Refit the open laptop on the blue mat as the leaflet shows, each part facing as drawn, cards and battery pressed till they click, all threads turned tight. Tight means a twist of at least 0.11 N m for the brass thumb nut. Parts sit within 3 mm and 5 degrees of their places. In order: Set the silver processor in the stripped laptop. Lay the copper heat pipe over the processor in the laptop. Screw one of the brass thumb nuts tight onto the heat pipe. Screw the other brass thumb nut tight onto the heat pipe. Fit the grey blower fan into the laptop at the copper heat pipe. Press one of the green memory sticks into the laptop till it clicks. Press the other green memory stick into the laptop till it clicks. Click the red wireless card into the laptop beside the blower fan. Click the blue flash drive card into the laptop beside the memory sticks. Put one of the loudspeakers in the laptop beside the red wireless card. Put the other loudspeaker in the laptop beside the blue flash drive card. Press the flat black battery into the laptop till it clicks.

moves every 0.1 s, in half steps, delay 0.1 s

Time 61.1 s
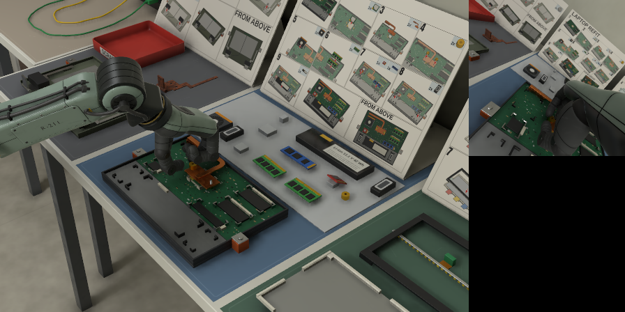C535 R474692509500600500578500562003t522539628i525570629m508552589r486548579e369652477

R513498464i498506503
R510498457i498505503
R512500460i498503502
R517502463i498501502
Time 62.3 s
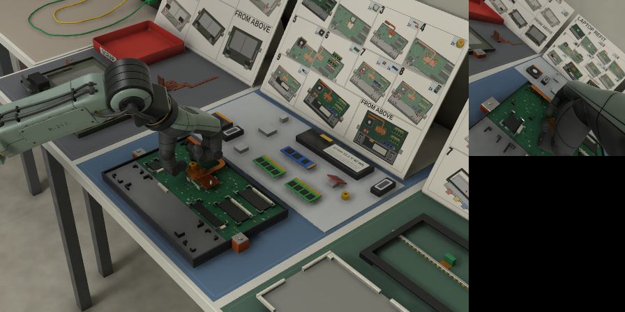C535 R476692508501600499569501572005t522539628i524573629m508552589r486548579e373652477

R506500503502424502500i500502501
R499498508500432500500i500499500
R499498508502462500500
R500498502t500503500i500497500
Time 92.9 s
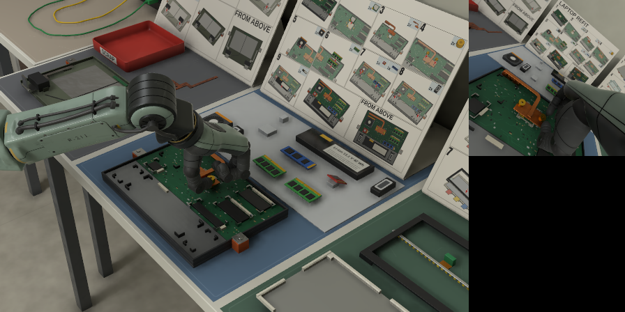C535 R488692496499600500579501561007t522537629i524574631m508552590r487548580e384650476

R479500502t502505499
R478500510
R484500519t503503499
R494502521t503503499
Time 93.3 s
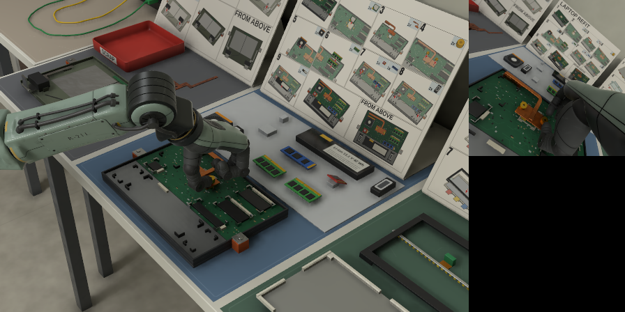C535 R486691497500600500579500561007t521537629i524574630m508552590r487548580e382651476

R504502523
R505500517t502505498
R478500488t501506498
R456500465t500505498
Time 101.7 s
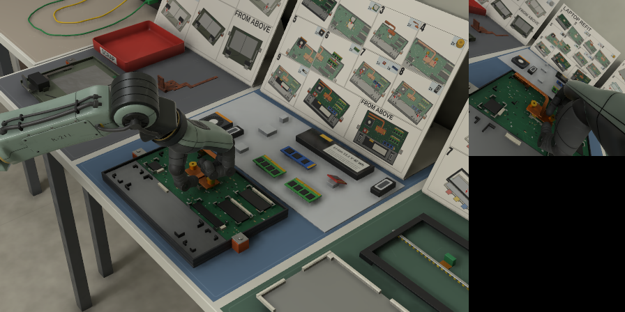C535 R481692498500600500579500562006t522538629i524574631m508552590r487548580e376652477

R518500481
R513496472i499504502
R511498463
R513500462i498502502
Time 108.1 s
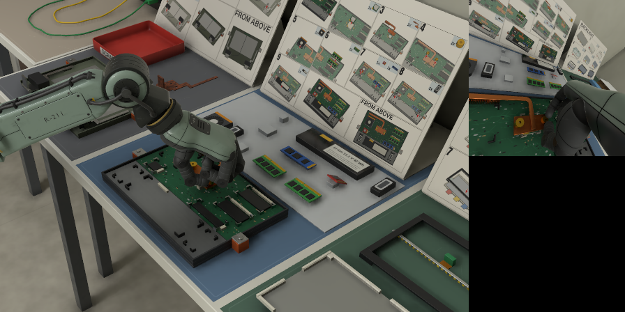C535 R485692496501600501600499500000t516542628i525567631m508554576r486552567e371652478

Rt509517491i503485490
Rt506508496i502492496
Rt500499500i500499500
Ri499500500
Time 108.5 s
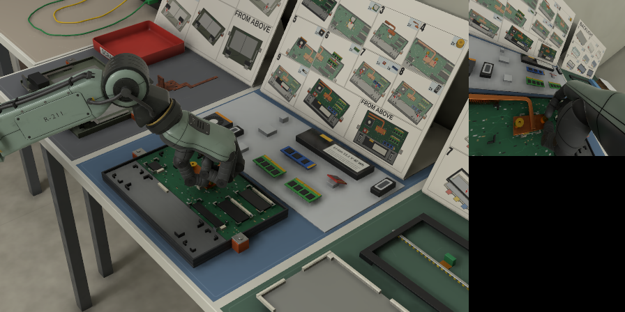C535 R485692496501600501600499500000t517542629i526567631m508554575r486552567e371652478

Rt500498500i499501500
hold
Rt501498500i500501499
Rt501495500i499505499m500500502r500499501
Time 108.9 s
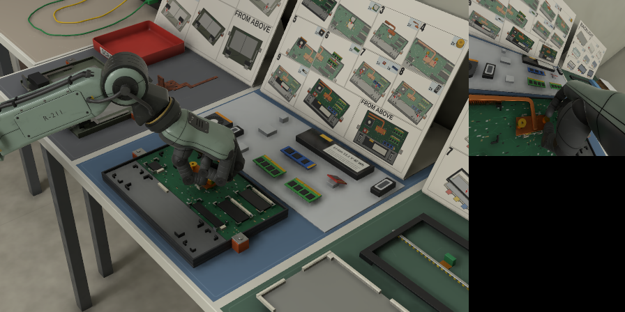C535 R485692497501600501600499500002t516540628i524570631m508554575r486552567e371652478

Rt503496500i499507499m500499507r500498506
Rt504498500i499506499r500497508
Rt504501500i500502500m500500507r500497508
R502500500500486500500i500499500m500500507r500499506
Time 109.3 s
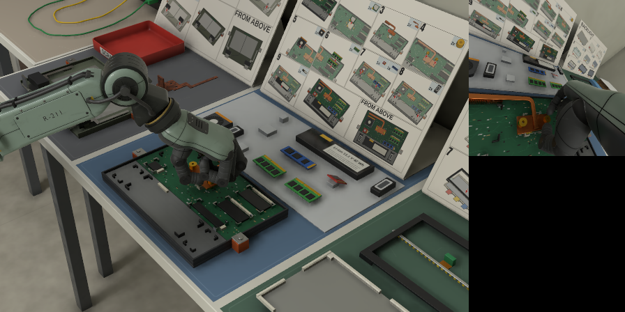C535 R484692497500600500600500500009t520537628i523577630m508553582r487549574e371652478

R502500500500462500500m500500506r500500504
R502500500500446500500t501500500
R502498502500442500500r500500502
R504498503500440500500m500500501r500500501
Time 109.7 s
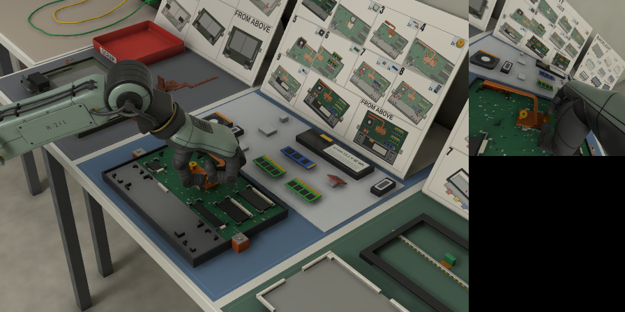C535 R485692497500600500594500535007t522537628i524575630m508553589r487548579e374652477

R504500501500440500500
R502500500502460500500
R502498500502484500500
Rt500503500i500496500
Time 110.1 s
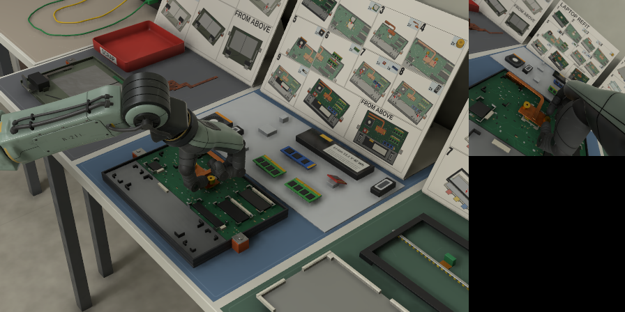C535 R485692497500600501579499561007t522537628i524575630m508552589r487548580e380651477

Rt500504500
Ri500496500
Rt500498500i500496500
R500500500i500496500
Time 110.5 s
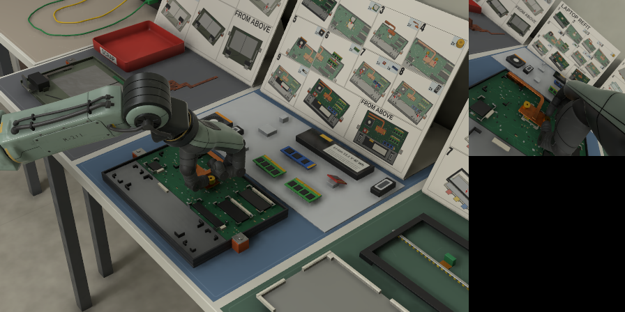C535 R485692497500600501579499562003t522540629i524571630m508552589r487548580e380651476

Ri500495500
Rt501506498i501496498m500500499r500500499
Rt502512495i502491494m500500496r500500497
Rt502518491i503486490r500500496
R498500500500502500500t502514494i503487492m500500496
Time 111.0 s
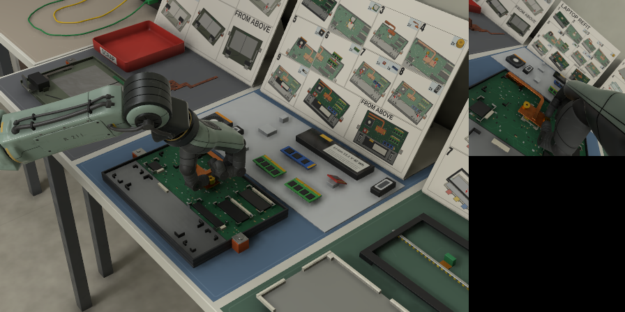C535 R485692497500600501579500562001t522540628i525569630m508553588r487548578e380651476

R498500500500516500500t501509496i502491494m500500496r500500497
R498502502500532500500t500507497i500492495m500500496r500500497
R496502501500540500500t500510496i499490494m500500496r500500497
R498502500500544500500t502512495i501488493m500500496r500501497
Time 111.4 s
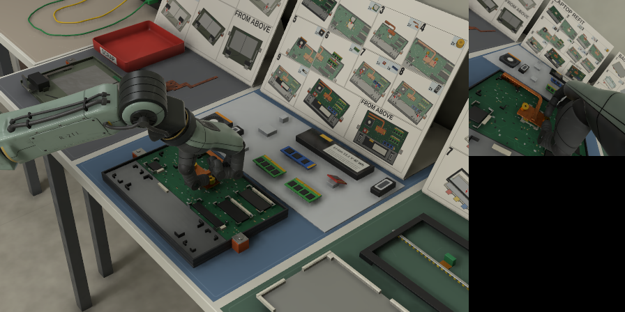C535 R485692497500600501586500551001t522541628i526569630m508553582r487548574e377651477

R498502498500544500500t504513494i503486492m500500496r500501497
R498502498500544500500t504515493i503485491m500500497r500501497
R498502500500544500500t504516492i502484490m500501498r500501497
R495502503498542500500t504518491i500482489m500501498
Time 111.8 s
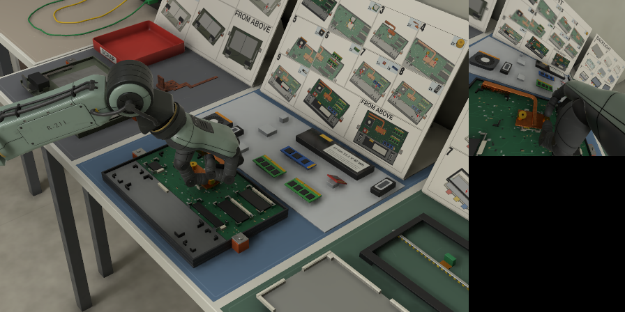C535 R485692497500600501598500521000t521541628i528568630m508553577r487550570e372652477

R498502502498528500500r500501498
hold
hold
Rt508515493i503485491r500501500
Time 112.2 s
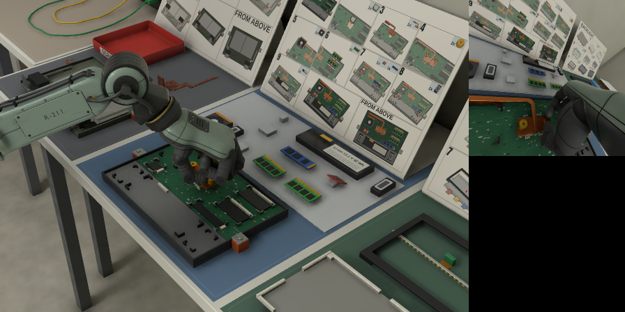C535 R485692497501600501600499500000t517542628i525569631m508554575r486551567e371652478

Rt503507498i501493497
Rt500499500i501500500r500499500
Ri500501500r500499500
Rt500499500
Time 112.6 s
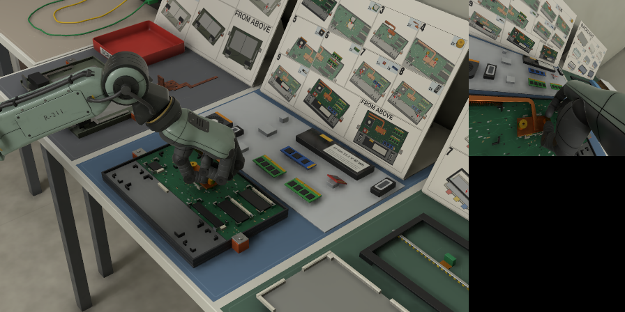C535 R485692497501600501600499500001t517541628i525569631m508554575r486551567e371652478

R498502498t500498500i500501500
Rt500497500i500502500
Rt501495500i499506499m500499503r500499503
Rt503497500i499507499m500499507r500499506
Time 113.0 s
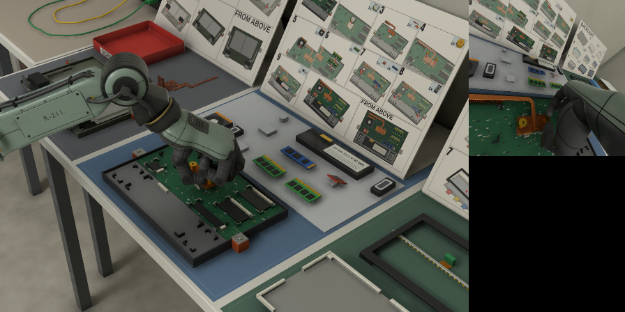C535 R485692497500600500600500500004t517539628i525571631m508554575r487551567e371652478

Rt503499501i499504500m500500507r500498507
Rt503501501i500501500m500500507r500499507
Ri500499500m500500507r500499506
Rr500500504
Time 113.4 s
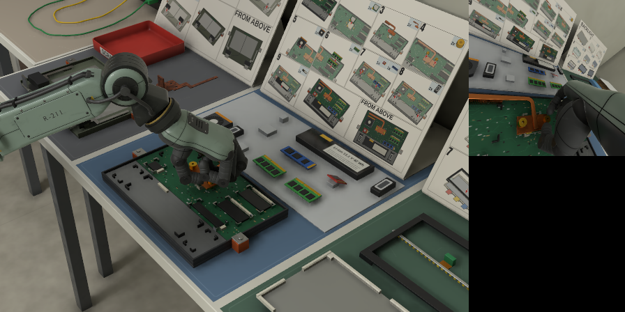C535 R485692497500600500600500500009t520537629i524577631m508553583r487548575e371652478

Rt501500500i500499500m499500503
Rr500500501
Rm500500501
R500492500
R500482502
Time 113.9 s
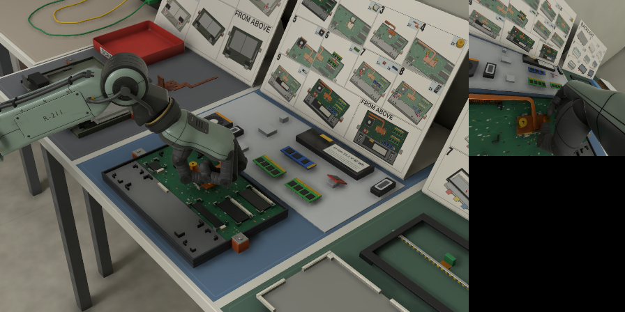C535 R485692497500600500600500500008t522537629i524576630m508552589r487548579e371652478

R500474512500496500500
R499472526500492500500
R500470533500488502500
R500470535500488502500
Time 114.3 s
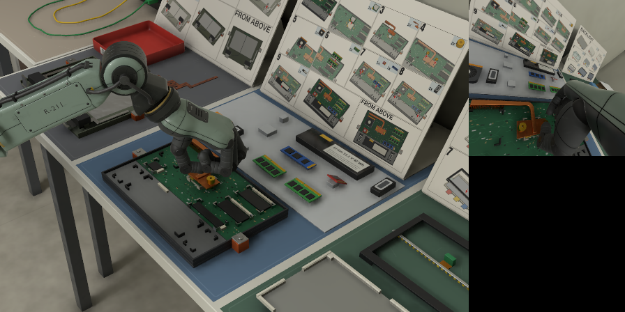C535 R484687499501600500600499503008t522537629i524576630m508552589r487548579e372652478

R502480523500492500500
R500494508
R500500500502500500500
hold
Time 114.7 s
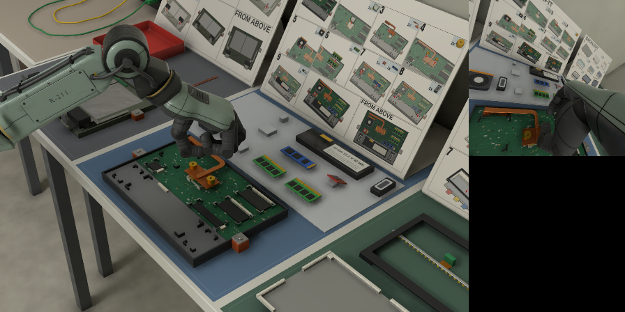C535 R485683504500600500600500509008t522537629i524576630m508552589r487548579e375652479

hold
Rt500498503i499503505m500500503
Rt501487514i498516516m499503521
Rt500471519i503534519m497526547
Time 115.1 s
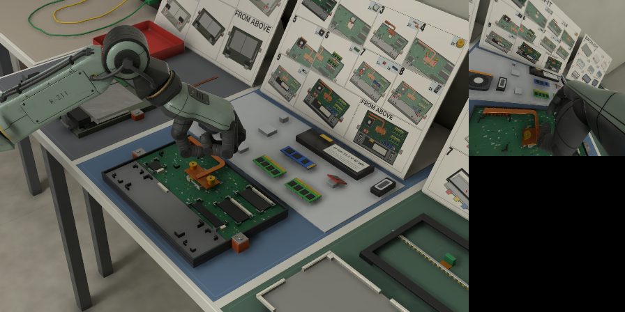C535 R485683504500600501600500509009t522537629i523577632m508552590r487548579e375652479

Rt499461515i504541511m499559553
Rt500467506i506529502m501561536
Rt498481500i506512499m503539511
Rt498491498i504504499m502521500
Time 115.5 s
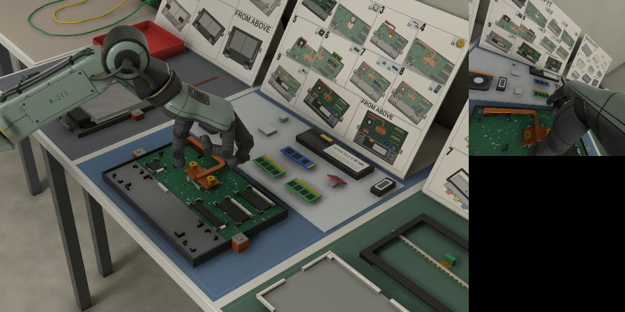C535 R485683504500600501600500509098t522496650i526622650m506605650r487548579e375652479

hold
hold
R499496516500494500500t499501500i500497501m500499500
R500494535500488500500t500505501i500493501m500494500
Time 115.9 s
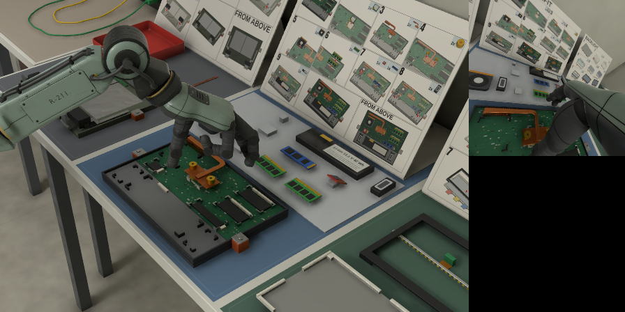C535 R485683504500600501600500509115t520487648i530626649m508625650r487548579e375652479

R499494547500486500500t500508501i500490501m500491500
R501494551500484500500t500509501i500490500m500490500
R502496555500480500500t500510500i501491499m500489500
R501498561500480500500t500510500i501491500m500489500
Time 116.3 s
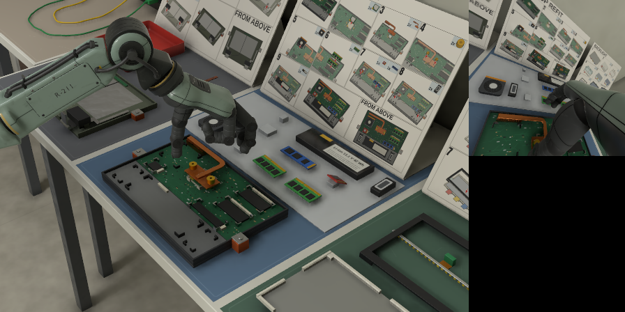C535 R484682514500600500598500519100t520496649i530614650m508616650r487548579e377651480

R500500563500478498500t500510500i500490500m500489500
R500498565502478498500t500510500i500490500m500490500
R500498565502478500500t500510500i500490500m500495500
R500500563500478500500t500508500i500496500m500495500
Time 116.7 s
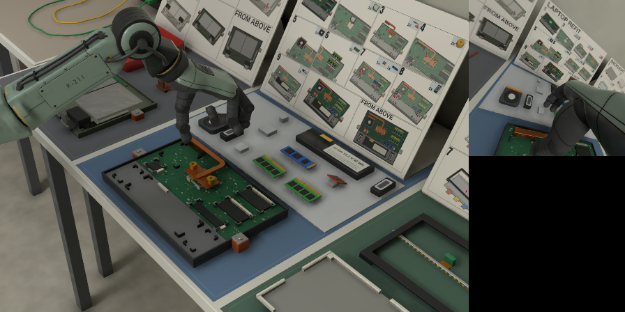C535 R484681528501600500594499535074t520509649i531601650m508602650r487548579e381651483

R500500563502478498500t500502500i500497500m500496500
R498504563502478500500t500498500i500499500m500499500
R499508559502478500500t500504500i500496500m500498500r500500499
R500514553502480498500t499500500i500499500r500500501
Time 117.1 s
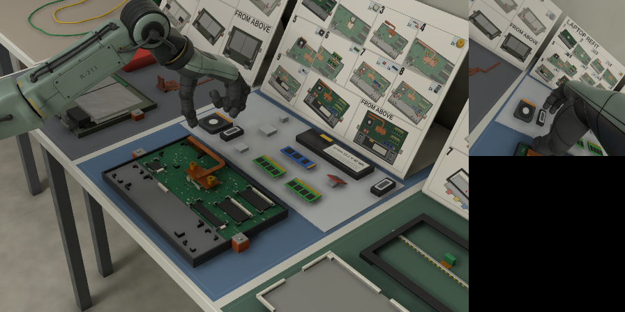C535 R484682542501600500586499550063t520514649i531596650m508597650r487548579e386650487

R502518543502484498500t500501500m500499500
R500522533500488500500t500500499r500500501
R500526522500492500500t500501500i500501500
R499526514t500501500
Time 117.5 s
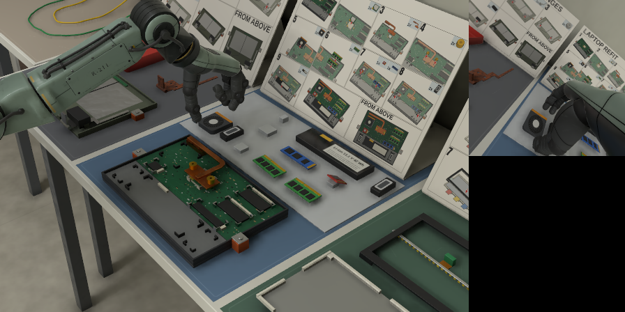C535 R484686552501600500579499561061t520516649i531595650m508596650r487548580e389649489

R501514506502498498500
R500504502
hold
hold
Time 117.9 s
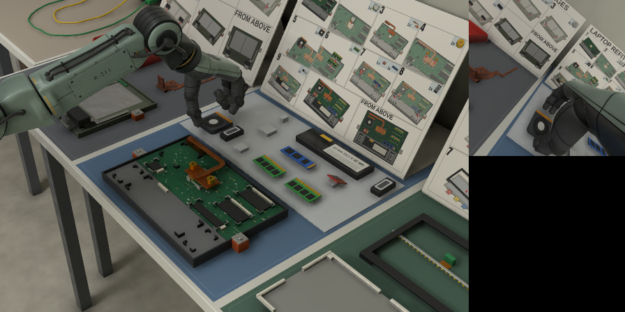C535 R484689554501600501578498563060t520517649i531595650m508596650r487548580e389649490

R500506500
R500512500
R500512500
R500512500
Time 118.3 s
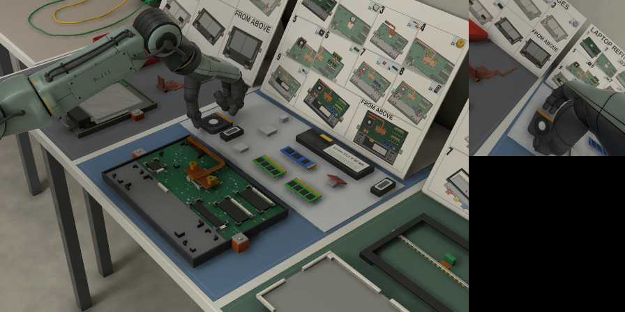C535 R484691554501600501578498563060t520517649i531595650m508596650r487548580e389649490

R500510500
R498508500
hold
hold
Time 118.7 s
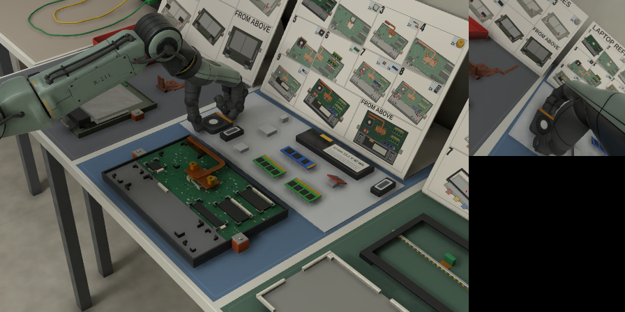C535 R484693554501600501578498563060t520517649i531595650m508596650r487548580e388649489

Rt500502500i500498500m500498500
Rt500505500i500495500m500495500
Ri500495500m500495500
Rt500505500i500495500m500495500
Rt500499500i500494500m500495500
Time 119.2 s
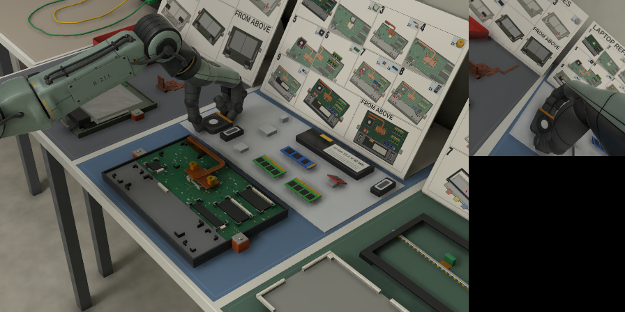C535 R484693554501600501578498563053t520520649i531592650m508592650r487548580e388649489

Rt500501500i500499500m500499500
Rt500506499i499498499m500499499r500500498
Rt501511498i499498499m500498499r500500496
Rt501512498i499496499m500497499
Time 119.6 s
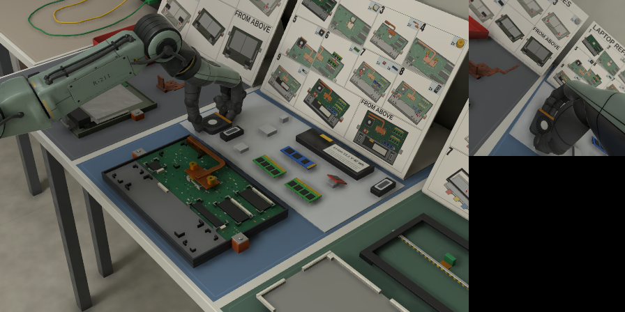C535 R484693554501600501578498563051t520519649i531590650m508590650r487548580e388649489

Ri500494499m500495499r500500496
Rr500500497
Rr500500497
Rr500501497
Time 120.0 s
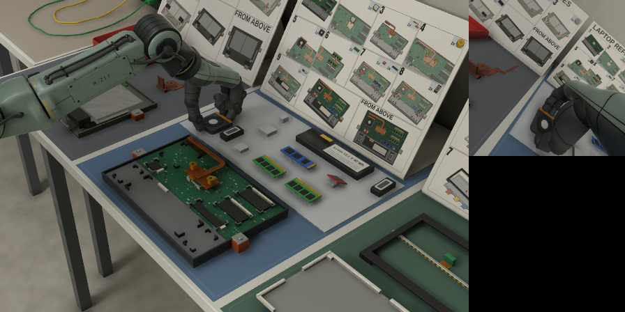C535 R484693554501600501578498563049t520522648i531590650m508590650r487548574e388649489

hold
R499496506r500501497
R496492511
R493494515r500501497
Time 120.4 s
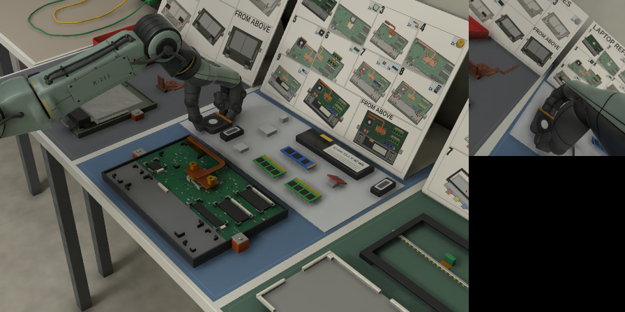C535 R484693554501600501578498563049t520522648i531590650m508590650r487549571e388649489

R491498517
R494502511
R497504504r500502499
R500506500
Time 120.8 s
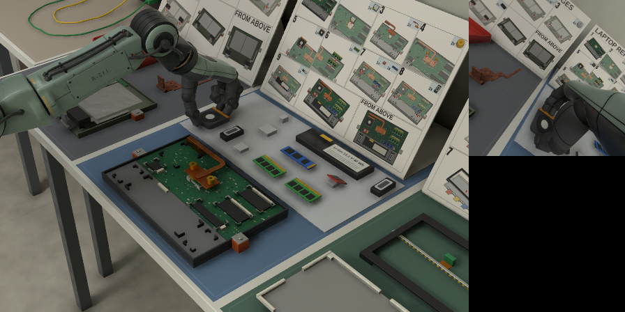C535 R482692557501600501578498563049t520522648i531590650m508590650r487550568e388649490

Rt500507499i499496499m500496499r500501499
R500502500t500502500i500499500m500499500r500499500
Rt500499500i500501500m500501500r500498501
Rr500499501
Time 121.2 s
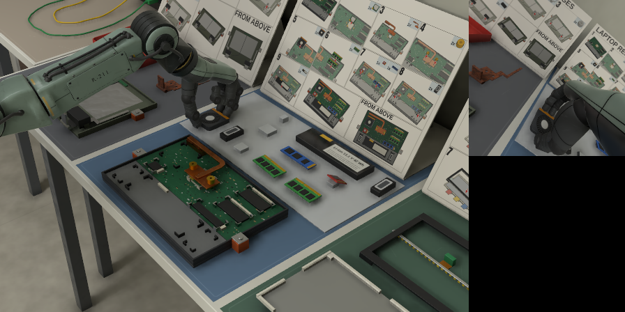C535 R482693557501600501578498563050t520521648i531590650m508590650r487552567e388649490

Ri500501500m500501500
Rt500499500i500501500m500501500
Rt500497500i500503500m500503500
Rt500496500i500503500m500503500
Rt500496500
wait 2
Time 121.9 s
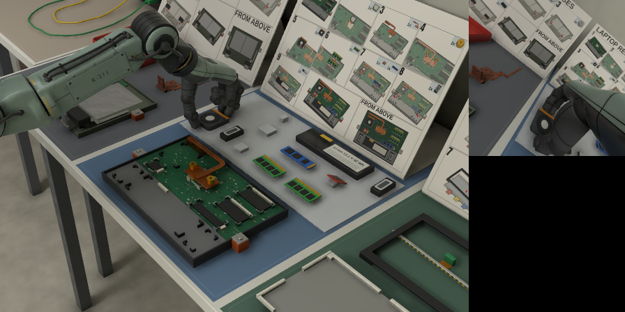C535 R482693557501600501578498563059t520517648i531594650m508595650r487551568e388649490

R500494500t501498500
R500490500
R500492500t500501500i500501500m500501500r500499504
Rr500499506
Rr500499507
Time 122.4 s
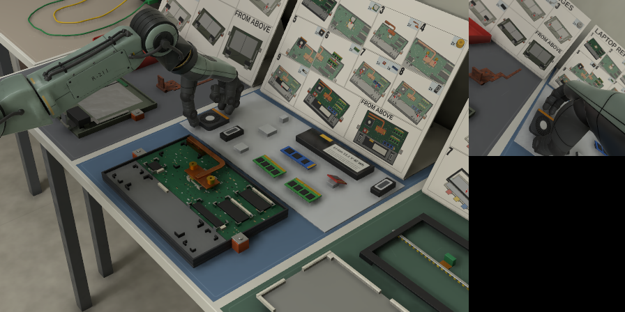C535 R482692557501600501578498563060t520515648i531595650m508595650r487550569e388649490

Rr500499506
R500498500498502502500r500499505
R500490500500516500500
R500482500500530500500r500500502
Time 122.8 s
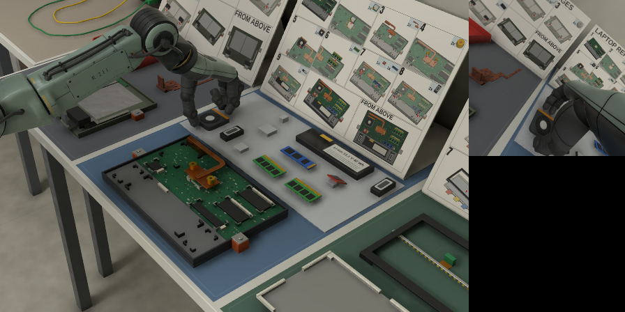C535 R482691557501600501578499562060t520516648i531595650m508596650r487548578e388649491

R500484500500542500500
R500492500500552500500
R500496500500556500500
R500496502498556500500
